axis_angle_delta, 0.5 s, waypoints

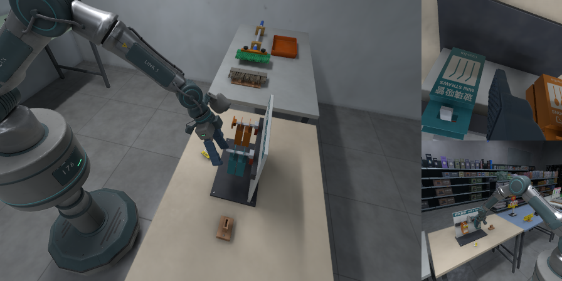R 763 118 164, 51 -2 -86, 6 100 1, 76. Base. Camera 784 -407 761, -9 67 -73, 98 17 4

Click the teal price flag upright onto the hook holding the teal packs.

position: -6.7 4.3 -4.7; rotation: -0.22 0.30 0.93 32.2; gripper: 6.8
base: 0.0 0.0 0.0
